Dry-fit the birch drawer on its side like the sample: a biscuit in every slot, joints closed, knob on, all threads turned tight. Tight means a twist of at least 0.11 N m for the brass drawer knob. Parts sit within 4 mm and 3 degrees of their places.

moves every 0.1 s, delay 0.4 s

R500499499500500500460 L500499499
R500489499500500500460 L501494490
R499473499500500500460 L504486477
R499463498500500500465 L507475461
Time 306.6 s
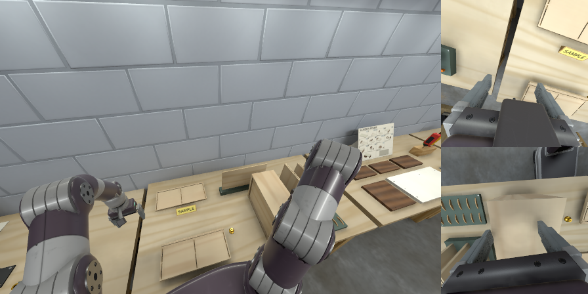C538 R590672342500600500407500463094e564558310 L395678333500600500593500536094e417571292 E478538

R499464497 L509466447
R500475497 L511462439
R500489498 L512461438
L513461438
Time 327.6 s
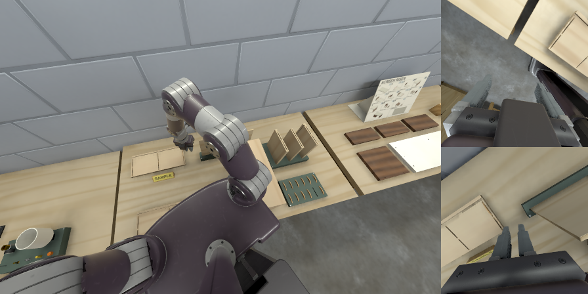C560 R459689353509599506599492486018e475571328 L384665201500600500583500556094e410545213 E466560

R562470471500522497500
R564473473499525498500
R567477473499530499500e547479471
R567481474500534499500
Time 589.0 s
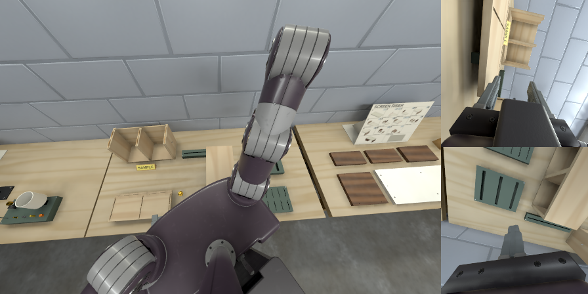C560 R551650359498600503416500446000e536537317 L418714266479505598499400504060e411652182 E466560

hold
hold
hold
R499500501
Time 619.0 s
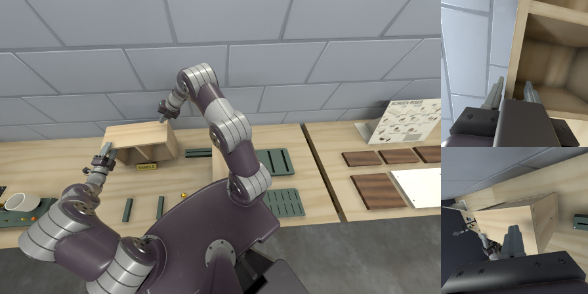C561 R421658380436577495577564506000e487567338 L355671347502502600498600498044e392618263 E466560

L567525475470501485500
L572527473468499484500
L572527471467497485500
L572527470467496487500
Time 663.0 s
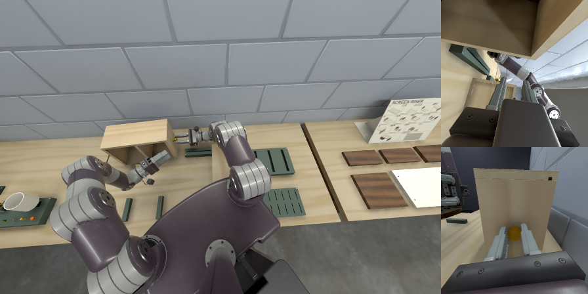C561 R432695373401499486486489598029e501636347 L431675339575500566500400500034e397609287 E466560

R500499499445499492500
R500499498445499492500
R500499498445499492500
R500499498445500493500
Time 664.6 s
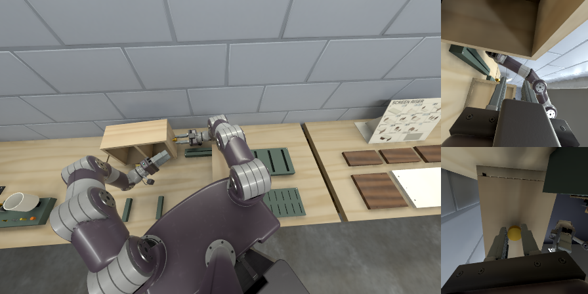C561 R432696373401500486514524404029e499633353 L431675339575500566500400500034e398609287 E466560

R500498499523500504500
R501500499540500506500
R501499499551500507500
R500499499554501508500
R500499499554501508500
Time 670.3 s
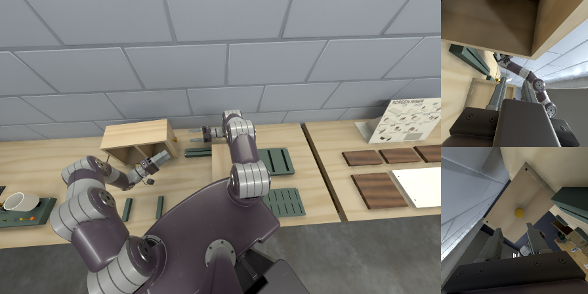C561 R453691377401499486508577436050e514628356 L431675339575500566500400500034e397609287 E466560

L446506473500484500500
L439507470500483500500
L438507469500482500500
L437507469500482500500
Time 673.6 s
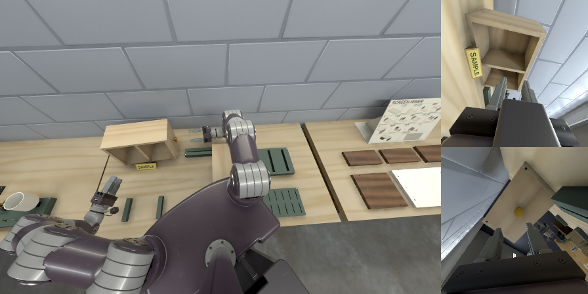C561 R454691377401499486508577436050e515628357 L368683309521500598500400500034e373618247 E466560

done
